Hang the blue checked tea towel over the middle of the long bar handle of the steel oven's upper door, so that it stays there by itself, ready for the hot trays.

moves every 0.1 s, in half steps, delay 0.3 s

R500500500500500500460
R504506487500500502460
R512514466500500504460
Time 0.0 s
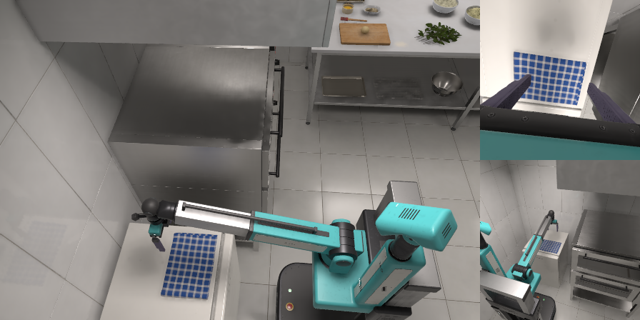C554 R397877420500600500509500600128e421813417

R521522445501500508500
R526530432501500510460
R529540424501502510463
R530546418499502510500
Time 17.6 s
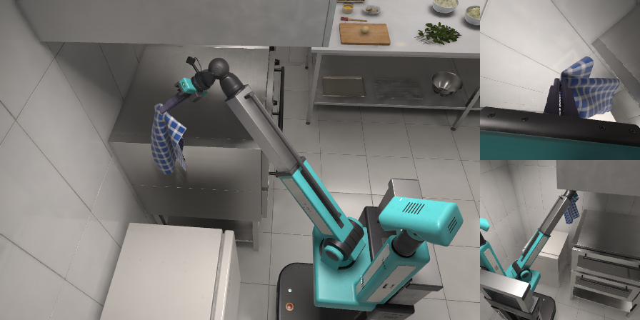C554 R417736489417554484538575555003e490715490

R553472598491518509500
R557478598491518509500
R560484597493518507500
R564488597495520505500
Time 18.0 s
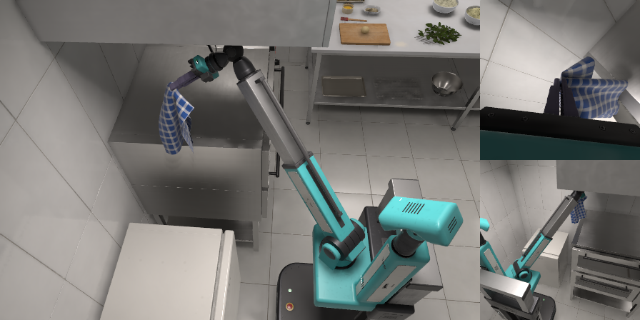C554 R426728509412547491539581544003e501712504

R568488592495520505500
R574492590495520505500
R577494587497520504500
R581496585498520502500
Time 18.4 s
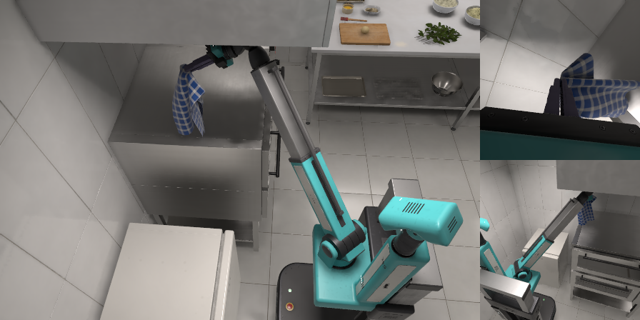C554 R440724530409542500540585534003e515712516

R585498580498518500500
R588500578498518500500
R590502575498520500500
R593502569500520500500
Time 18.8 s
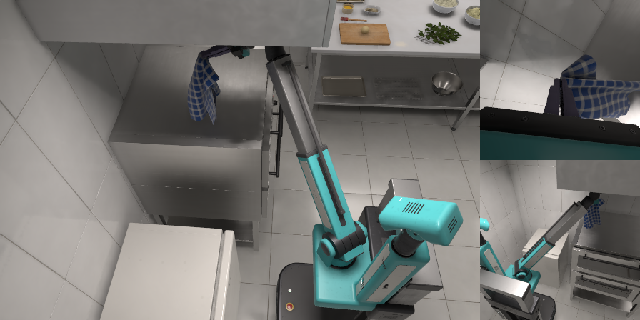C554 R456723548409540512542587527003e530712525

R597504565500520498500
R600506560500518496500
R602508556500518496500
R603510552500518496500
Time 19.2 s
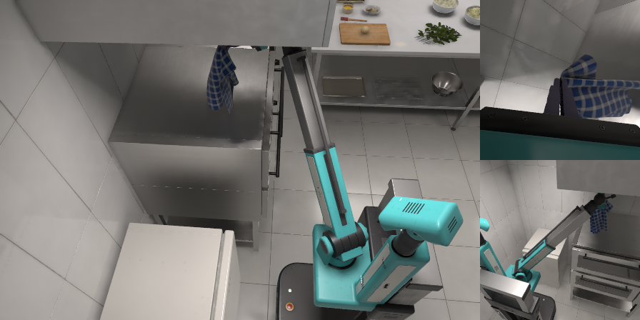C554 R476723563412540523545587520003e546712530

R605512547499518494500
R608514543501518492500
R609516537501518492500
R611518533501518490500
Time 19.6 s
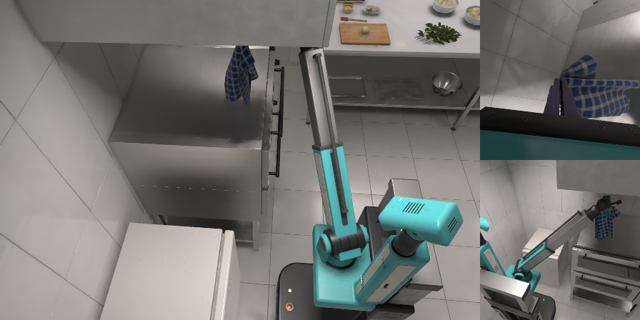C554 R497725575416543534550586513003e562713534

R612520528501516488500
R612524526500516486500
R612528522500516486500
R611536518500518484500
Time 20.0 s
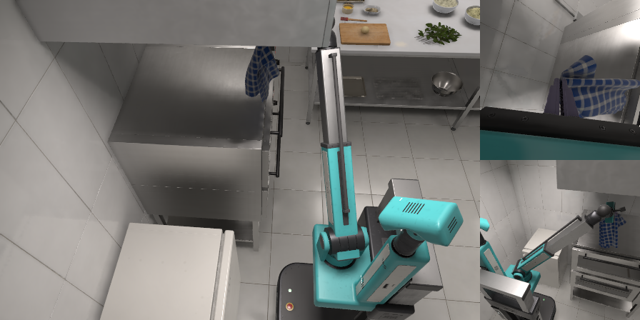C554 R521729583424548545556582507003e578713534

R609544517502516482500
R603554515501514478500
R597566516499514478500
R581582516499512476500
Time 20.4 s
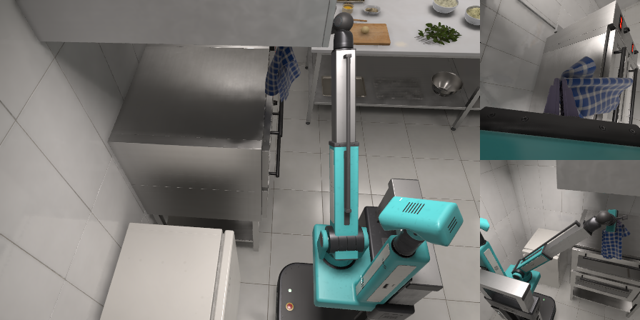C554 R545736587435555553565576500003e591715532

R563594516499510476500
R538604517497508478500
R516606516498506480500
R490606515496504482500
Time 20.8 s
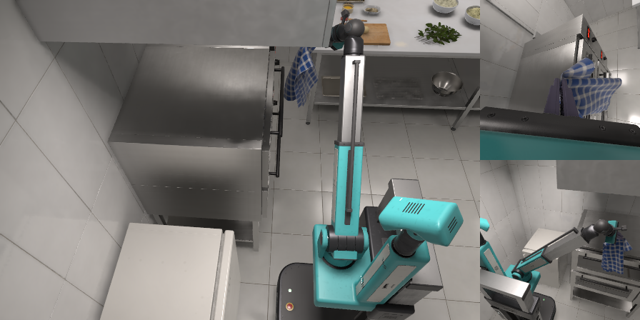C554 R564751590450564558576564495003e598725532

R470600516496502484500
R449592514496502486500
R437584512499500488500
R425570509499500490500
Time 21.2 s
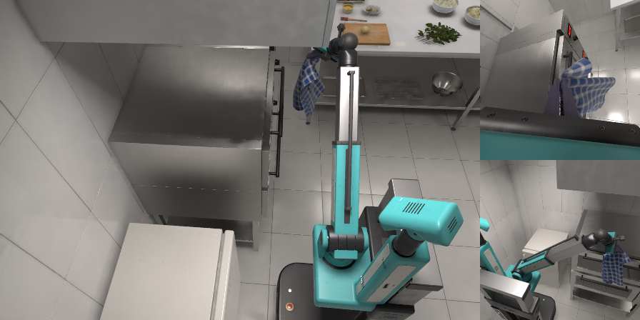C554 R565773594461571558584554490003e591741534

R415560511497500492500
R406548510
R404536508500498498500
R404520506
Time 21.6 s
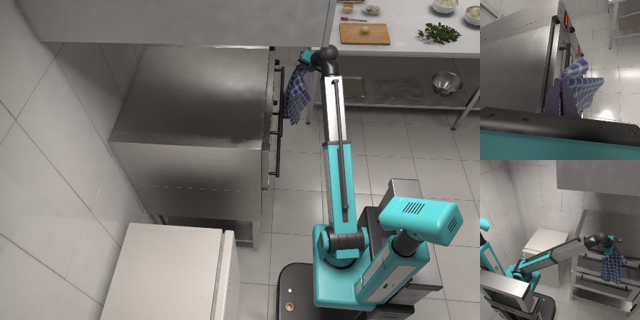C554 R552790597467575557588547490003e574752536

R402508508
R404494508
R406484508
R414470507
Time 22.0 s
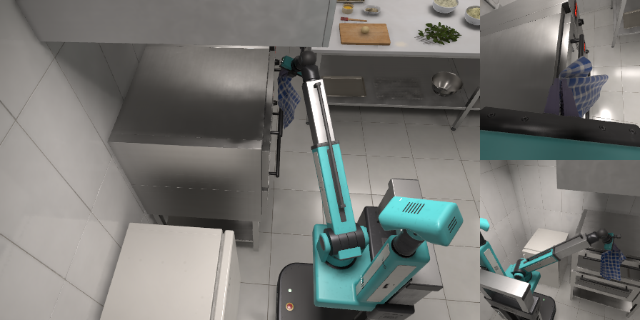C554 R532797598468576557589545490003e556757538

R422460506500500502500
R430452505500500504500
R438448504
R444446505500498504500
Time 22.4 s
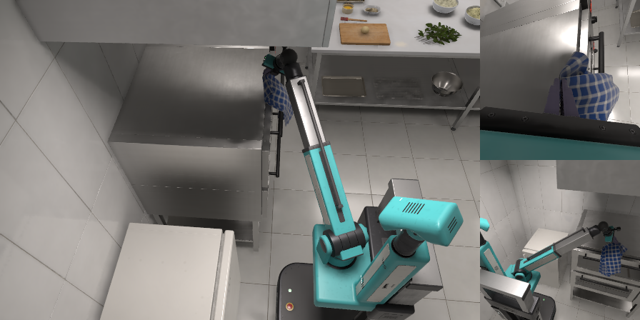C554 R513793600468576556589545490003e540751541

R452446504
R458446503500500504500
R462448503
R466452502502500502500
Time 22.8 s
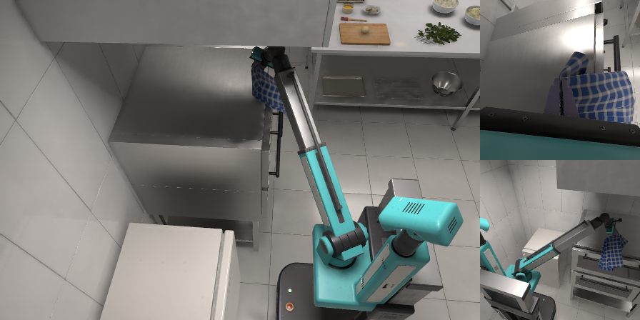C554 R500782601466575556588547490003e531741543

R470456504502500502500
R476460503
R480464502
R486478500
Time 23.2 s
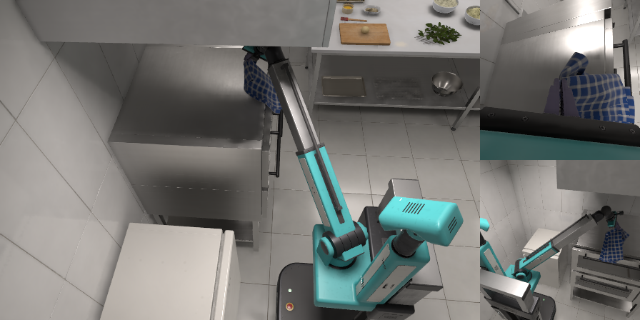C554 R492771602465575557587548490003e524733543

hold
hold
hold
hold
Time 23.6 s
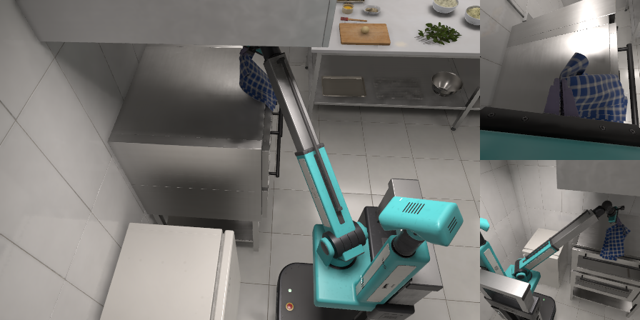C554 R489765602465574557587549490003e522728544

hold
hold
hold
hold
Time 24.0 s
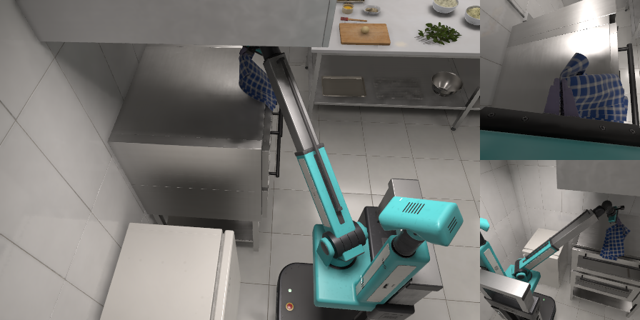C554 R489766602465574557587549490003e522728544

R526498499
R550498498
R566502498
R564510498
R556522499
R550530500498500500500
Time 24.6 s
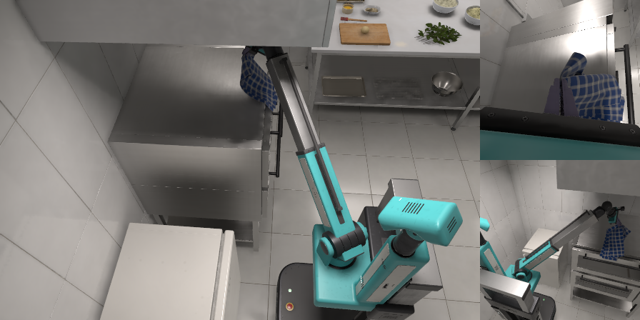C554 R496765602465574557587549490003e530729543

R544536501
R538538501
R532544500
R530548498
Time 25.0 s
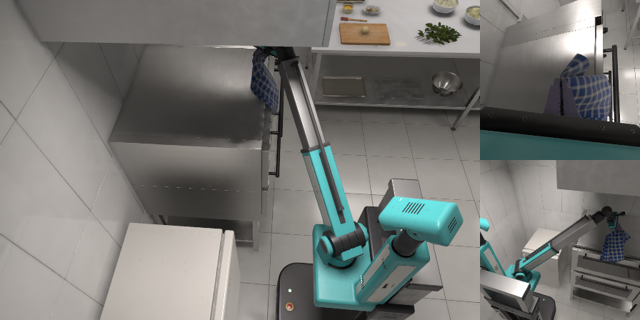C554 R507770601465574557587549490003e540734543

R528552499
R528556501
R530558500
R532558498
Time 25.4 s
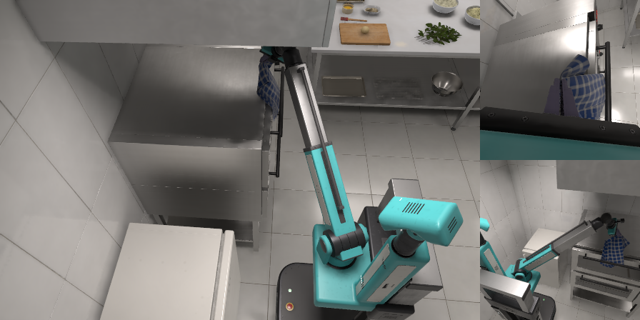C554 R514780601464574557587549490003e546743542

R532556498
R532552498500500502500
R530546498
R524538499
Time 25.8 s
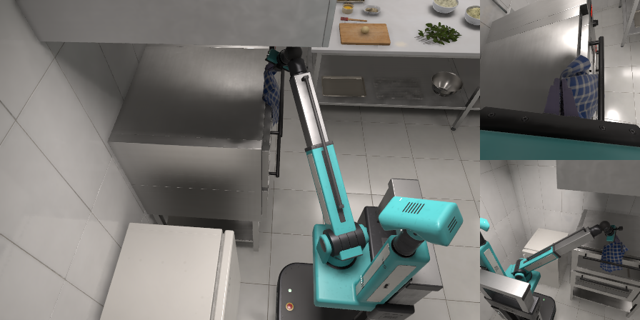C554 R521792601465574557587549490003e552755541

R512522501
hold
hold
hold
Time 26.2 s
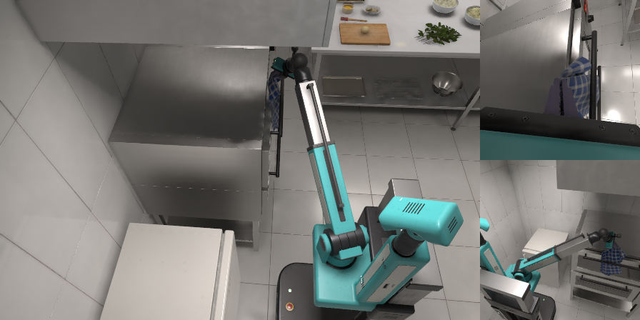C554 R526801601464574557586550490003e557762540

hold
hold
hold
hold
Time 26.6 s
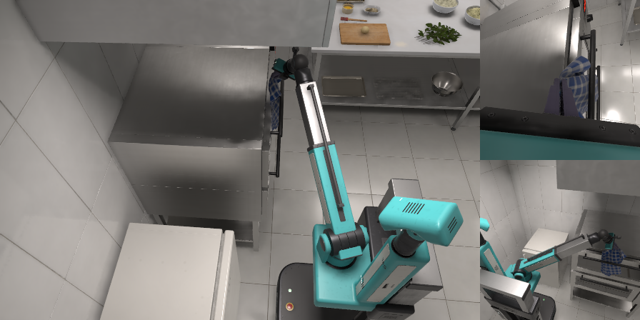C554 R527802601464574557586550490003e557762540

hold
hold
hold
hold
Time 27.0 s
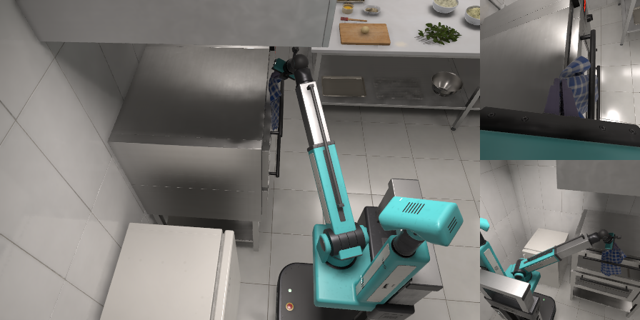C554 R527802601464574557586550490003e557762540

hold
hold
R514520498500500504500
R530542498501500506500
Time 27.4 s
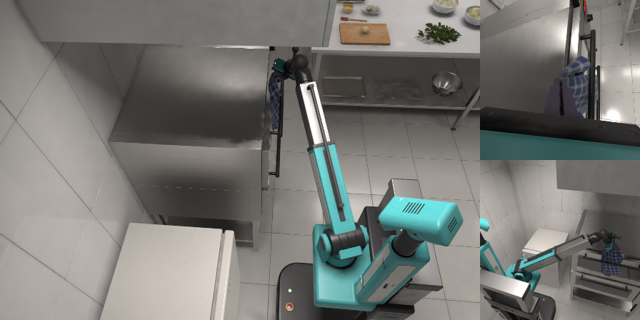C554 R527802601464574557586550490003e557762540

R544556499501500510500
R550558500501500512500
R554556497502500516500
R556554495502502518500
